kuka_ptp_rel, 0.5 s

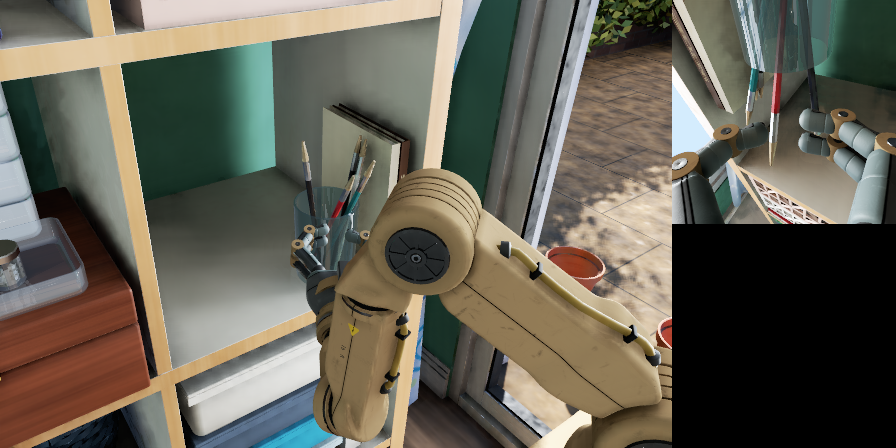R joints 54 48 126 111 -127 -48, 87 -383 128, -50 -83 24, 86 -51 4, 20, tips 0 -18 108, 10 16 109, -10 16 109. Torso joints 396. Camera 440 102 514, -50 -69 -53, -82 57 3

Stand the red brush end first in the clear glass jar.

PTP_REL {A1 -14.08, A2 3.37, A3 -22.41, A4 20.90, A5 15.79, A6 -28.74}
GRIP(48.9)
SET_thumb({thumb_x 0.0, thumb_y -15.2, thumb_z 1.2})
SET_index({index_x 0.0, index_y 15.5, index_z 2.1})
SET_middle({middle_x 0.0, middle_y 16.0, middle_z 0.6})
